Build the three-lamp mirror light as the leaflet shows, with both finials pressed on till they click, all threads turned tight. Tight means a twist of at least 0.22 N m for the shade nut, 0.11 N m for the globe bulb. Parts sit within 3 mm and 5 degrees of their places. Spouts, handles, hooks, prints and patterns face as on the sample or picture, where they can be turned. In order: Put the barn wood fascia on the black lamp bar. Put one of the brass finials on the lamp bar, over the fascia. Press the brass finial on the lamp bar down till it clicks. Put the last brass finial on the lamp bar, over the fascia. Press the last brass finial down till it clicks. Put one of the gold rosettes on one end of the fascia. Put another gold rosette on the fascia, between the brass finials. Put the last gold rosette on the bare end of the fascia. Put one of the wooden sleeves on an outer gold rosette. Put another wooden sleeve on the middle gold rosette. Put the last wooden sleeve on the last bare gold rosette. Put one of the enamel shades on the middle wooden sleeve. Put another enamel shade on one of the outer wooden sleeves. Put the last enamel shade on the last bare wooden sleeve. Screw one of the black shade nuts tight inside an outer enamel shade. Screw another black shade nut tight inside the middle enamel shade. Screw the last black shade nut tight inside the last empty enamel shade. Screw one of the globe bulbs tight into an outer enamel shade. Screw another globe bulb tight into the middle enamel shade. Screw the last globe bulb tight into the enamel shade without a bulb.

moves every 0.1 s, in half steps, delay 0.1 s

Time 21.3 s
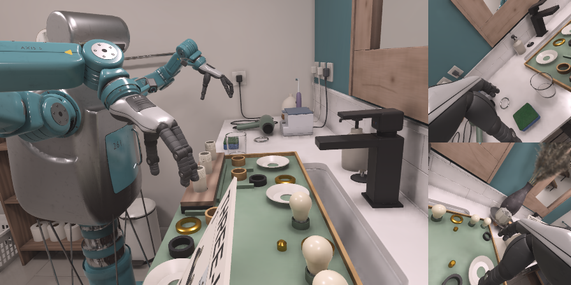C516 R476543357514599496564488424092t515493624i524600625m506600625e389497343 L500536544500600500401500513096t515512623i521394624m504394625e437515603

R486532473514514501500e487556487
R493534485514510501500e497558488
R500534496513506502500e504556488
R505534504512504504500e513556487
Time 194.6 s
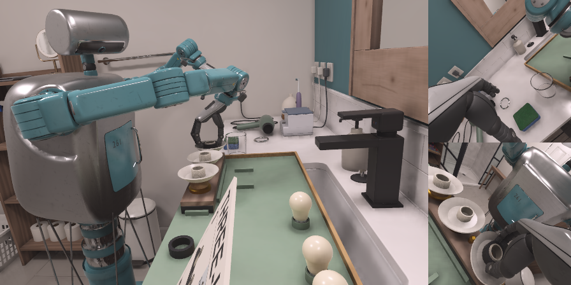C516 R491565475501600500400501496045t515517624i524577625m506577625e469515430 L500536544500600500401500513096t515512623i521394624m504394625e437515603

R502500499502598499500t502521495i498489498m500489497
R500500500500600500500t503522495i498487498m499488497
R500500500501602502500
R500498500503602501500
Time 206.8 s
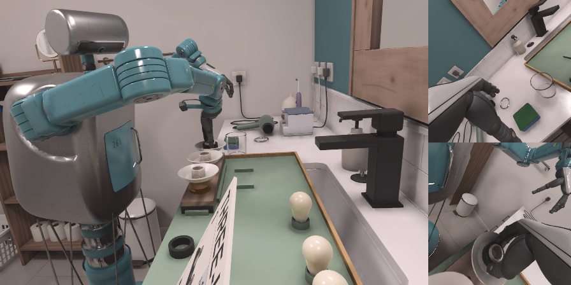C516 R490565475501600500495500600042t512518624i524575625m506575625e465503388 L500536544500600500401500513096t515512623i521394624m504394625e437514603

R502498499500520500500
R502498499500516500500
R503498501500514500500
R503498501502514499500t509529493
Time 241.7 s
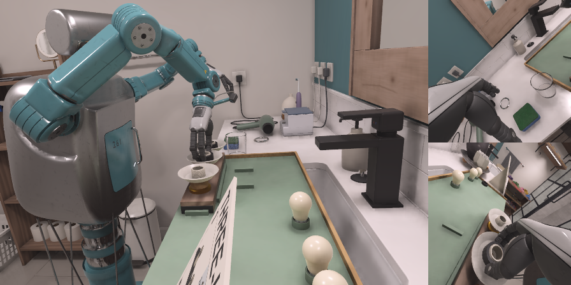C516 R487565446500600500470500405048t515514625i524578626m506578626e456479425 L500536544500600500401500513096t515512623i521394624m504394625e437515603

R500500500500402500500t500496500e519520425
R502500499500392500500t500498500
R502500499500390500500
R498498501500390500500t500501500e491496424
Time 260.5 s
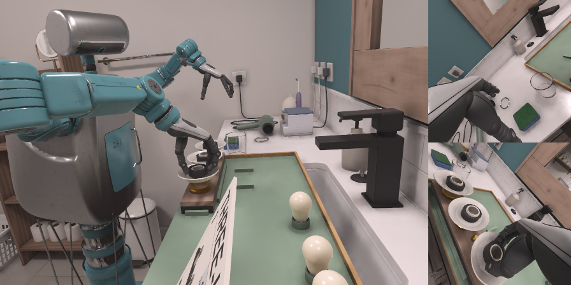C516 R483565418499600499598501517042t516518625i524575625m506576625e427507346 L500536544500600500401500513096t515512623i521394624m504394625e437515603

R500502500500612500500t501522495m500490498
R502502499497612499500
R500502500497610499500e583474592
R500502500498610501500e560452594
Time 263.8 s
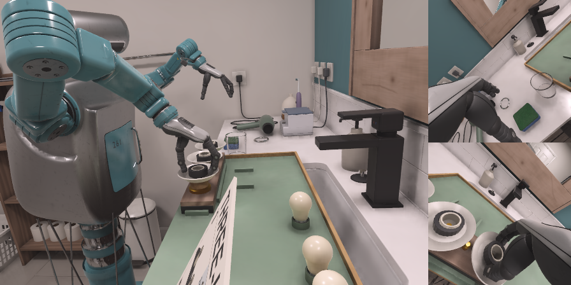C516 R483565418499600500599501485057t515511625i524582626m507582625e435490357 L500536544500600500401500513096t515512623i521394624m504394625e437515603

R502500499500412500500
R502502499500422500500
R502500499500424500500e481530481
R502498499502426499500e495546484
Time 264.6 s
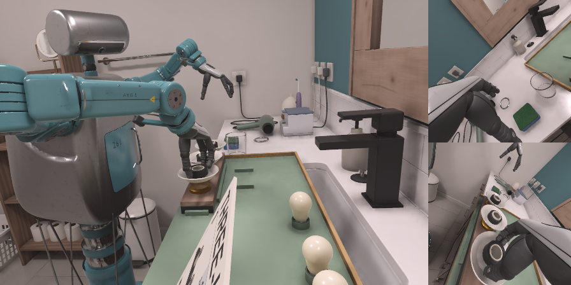C516 R483565418500600500548500588057t515511625i524582626m507582625e425508344 L500536544500600500401500513096t515512623i521394624m504394625e437515603

R500500500500396500500
R498500501500394500500e574508544
R499500503500392500500
R501500502500392500500e574500560
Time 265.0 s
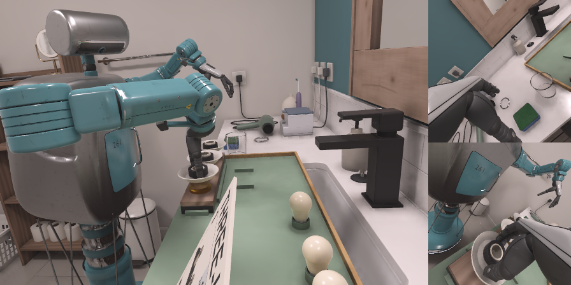C516 R483565418499600500476500597057t515511625i524582626m507582625e438514351 L500536544500600500401500513096t515512623i521394624m504394625e437515603

R500502500500392500500
R500500500499392498500e564488569
R500502500499392498500
R500500500499392498500e544476564
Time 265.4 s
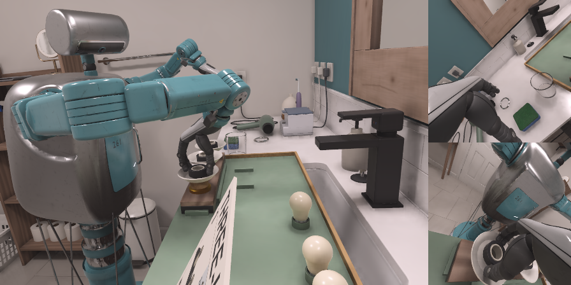C516 R483565418500600501414499551057t515511625i524582626m507582625e453514364 L500536544500600500401500513096t515512623i521394624m504394625e437514603

R500502500499392498500e536452567
R502500499499392498500e524438562
R500498500499392498500e514442553
R499498498500398500500e507456538
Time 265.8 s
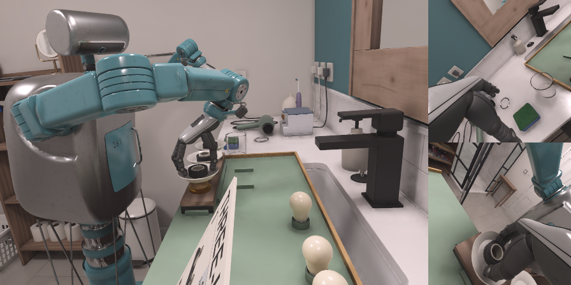C516 R483565418500600500403500474057t515511625i524582626m507582625e461506377 L500536544500600500401500513096t515512623i521394624m504394625e437515603

R499500498498414501500
R500502500500436500500e498484508
R501500502500466500500
hold
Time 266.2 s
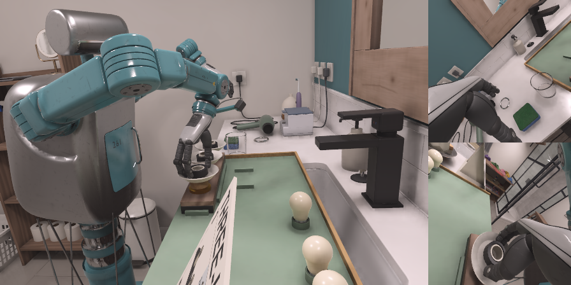C516 R483565418500600500438500422057t515511625i524582626m507582625e461499383 L500536544500600500401500513096t515512623i521394624m504394625e437515603

R500500500
hold
Rt500504500i500496500m500496500
R500500500502506499500t500505500i500495500m500495500
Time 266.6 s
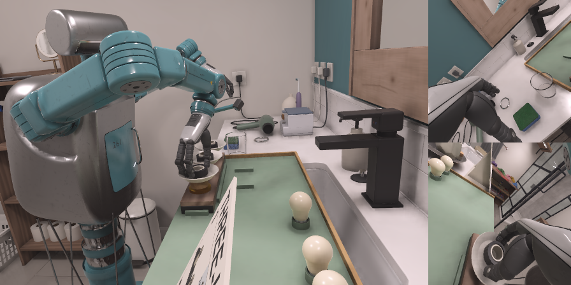C516 R483565418500600500441499419056t515511625i524582626m507582625e461499383 L500536544500600500401500513096t515512623i521394624m504394625e437515603

R500500500500512500500t500505500i500495500m500495500
R500500500500518500500t500504500i500495500m500495500
R500502500500530500500t500504500i500495500m500495500
R500502500500554500500t500501500i500499500m500499500
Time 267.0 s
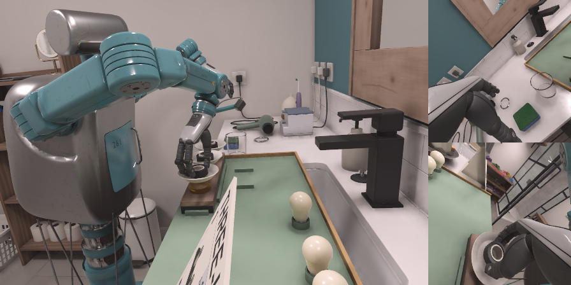C516 R483565418500600500433500426046t515515625i524576626m507577626e461499383 L500536544500600500401500513096t515512623i521394624m504394625e437515603

R500500500500576500500t501510498i500496499m500496498e496506486
R500500500500594500500t502519496i499492498m499492497
R500500500500602500500t502522495i499489498m499489497e486508466
R500500500500606500500
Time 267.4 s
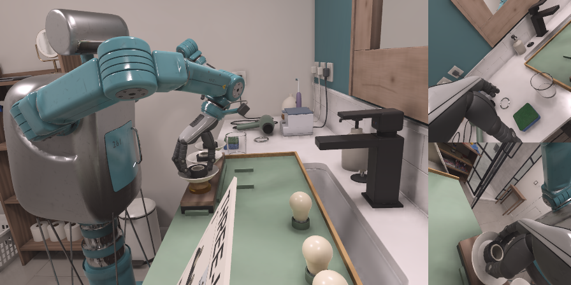C516 R483565418500600500403500475043t515518624i524576625m506576625e460501380 L500536544500600500401500513096t515512623i521394624m504394625e437514603

R500498500500608500500t502522495i499488498m500488497e468500444
R500498500500608500500
R500500500500606500500
R500500500500606500500
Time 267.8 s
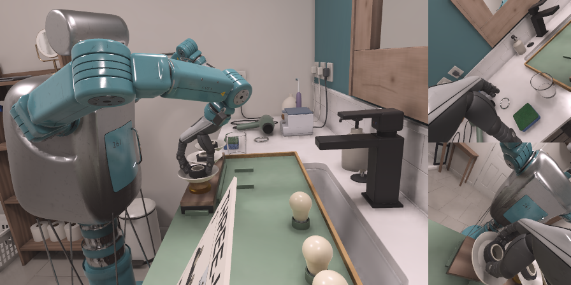C516 R483565418500600500414500552043t515518624i525575625m507576625e454502369 L500536544500600500401500513096t515512623i521394624m504394625e437515603

R500498500500608500500
R500498500499608498500
R502498499499608498500e420510439
R503498501500608500500
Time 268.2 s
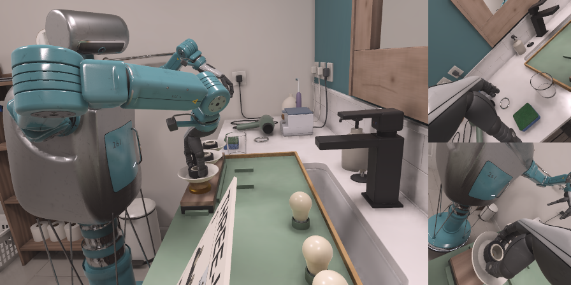C516 R483565418500600499477501597043t515518624i525575625m507576625e440503354 L500536544500600500401500513096t515512623i521394624m504394625e437515603

R503498501502602499500e434482470
R502498499502588499500
R502498499500574500500
R502498499500568500500
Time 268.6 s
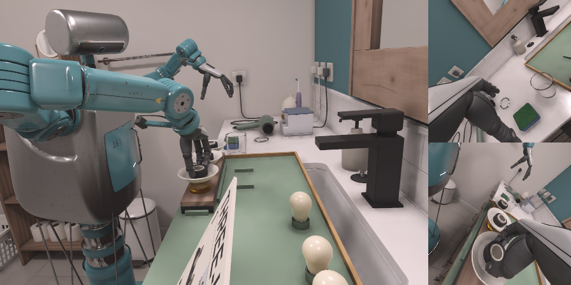C516 R483565418500600500545500589043t516518624i525575625m507576625e426501347 L500536544500600500401500513096t515512623i521394624m504394625e437515603

R500498500500568500500e484480501
R500498500498570501500e498506497
R500500500498572501500e511524495
R502500499500582500500e528526504
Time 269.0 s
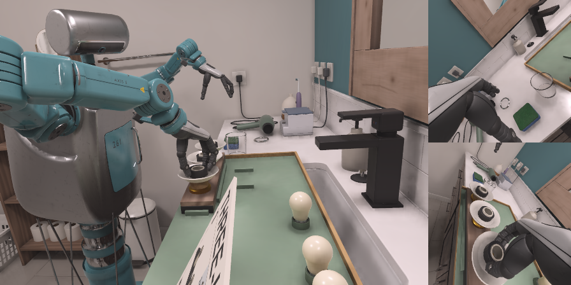C516 R483565418499600499582501557043t515518624i525575625m507576625e422498347 L500536544500600500401500513096t515512623i521394624m504394625e437515603

R502498499500592500500e549512519
R502498499500600500500
R502498499500606500500e584462568
R502498499499608498500
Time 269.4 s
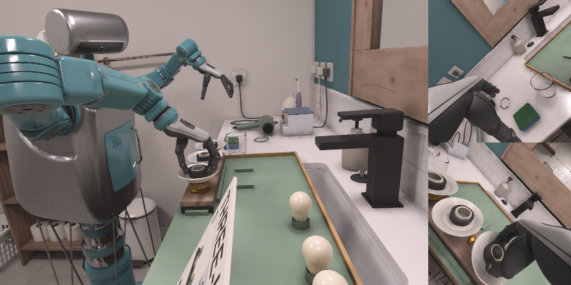C516 R483565418499600500600501493043t516518624i525575625m507576625e432500350 L500536544500600500401500513096t515512623i521394624m504394625e436514603

R502498499499610498500e584460594
R502498499500610500500e570464595
R501498497498610501500
R499498498498608501500e547486579
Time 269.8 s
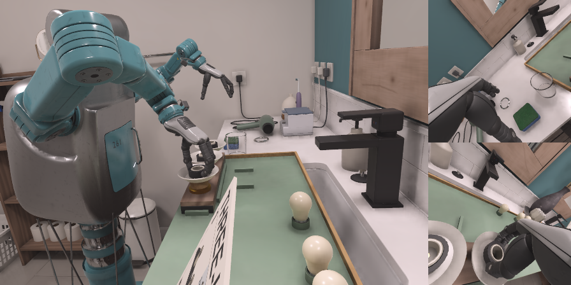C516 R483565418500600500565500424043t515517624i525575625m507575625e449492369 L500536544500600500401500513096t515512623i521394624m504394625e437515603

R499498498500608500500e530476571
R500498500500598500500e516470561
R500498500500584500500e508472551
R498498501498574501500e492442571
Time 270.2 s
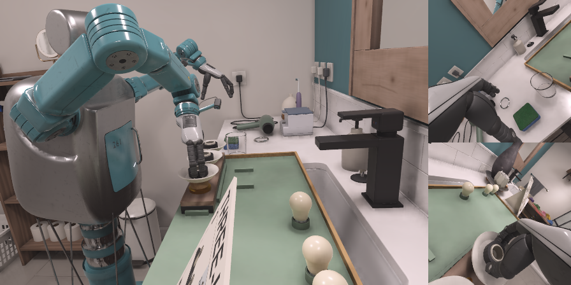C516 R483565418499600500496500400043t515517624i525575625m507575625e457488384 L500536544500600500401500513096t515512623i521394624m504394625e437515603

R497498499498568501500e479422595
R498496501500564500500e476434595
R500496500502546499500e486466561
R500496500502520499500
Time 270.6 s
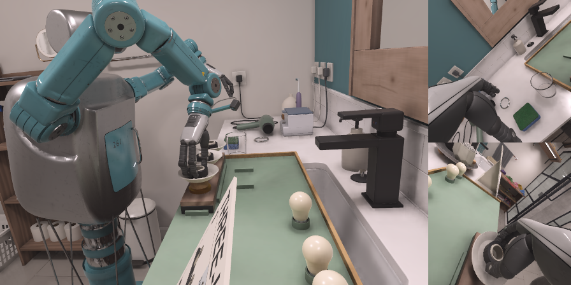C516 R483565418500600500449500414043t515517624i525575625m507575625e454475401 L500536544500600500401500513096t515512623i521394624m504394625e437515603

R500496500500504500500
hold
Rt503521496i498489498m500490497
R498496501500496500500t501509499i499495499m500495499
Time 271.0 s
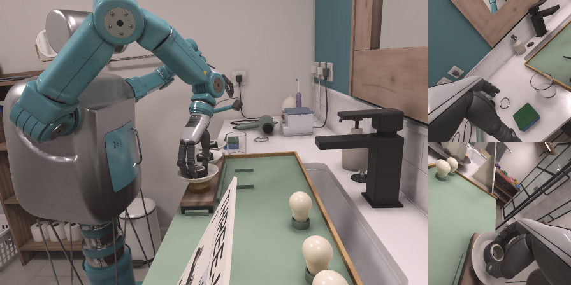C516 R483565418500600500445500416043t515517624i524575625m507575625e453474404 L500536544500600500401500513096t515512623i521394624m504394625e437515603

R498496501500492500500t500499500i501500500m500501500
R500498500500484500500i500501500e501502486
R500498500500474500500t499499500i500502500m500502500e503508475
R500500500500456500500t500498500i500502500m500502500e502512461
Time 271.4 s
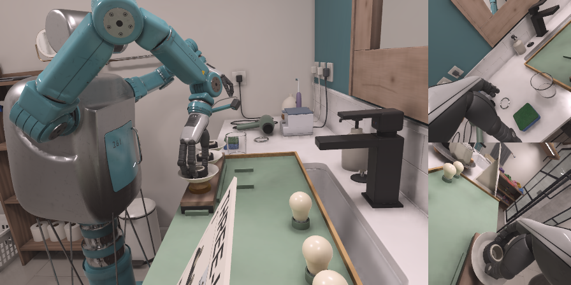C516 R483565418500600500453500412047t515515624i525576625m507577625e453474403 L500536544500600500401500513096t515512623i521394624m504394625e437515603

R500500500500438500500t500497500i500504500m500504500e501518448
R500500500500418500500t500496500i500505500m500504500e497518441
R500500500500402500500i499504500m500503500
R500500500500396500500
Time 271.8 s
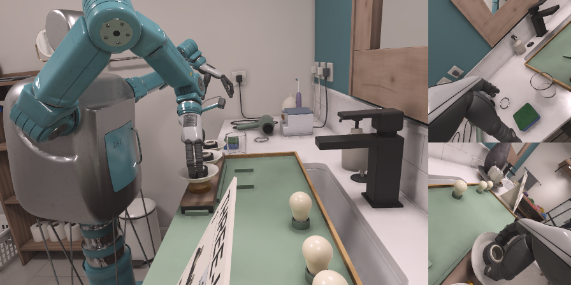C516 R483565418500600500502500400054t515512624i525581625m507581625e453477393 L500536544500600500401500513096t515512623i521394624m504394625e437515603

R498500501500394500500e469504430
R500500500502394499500
R500502500503394501500e457538392
R500500500500394500500e448556382
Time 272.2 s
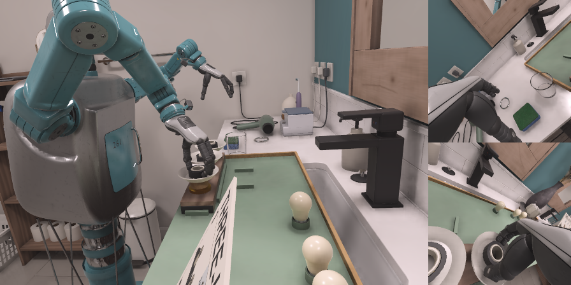C516 R483565418500600500572500431056t515511624i524582625m507582625e447478379 L500536544500600500401500513096t515512623i521394624m504394625e437515603

R500500500500394500500e437578379
R500500500500394500500e426588388
R501500497500396500500
R501500497502404499500
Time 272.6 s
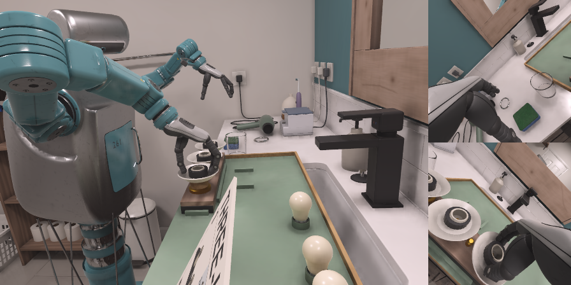C516 R483565418499600500600501502056t515511624i524582625m507582625e434493355 L500536544500600500401500513096t515512623i521394624m504394625e437515603

R502500499502412499500
R502500499500418500500
R502498499500422500500e487526487
R502500499502422499500e504544491
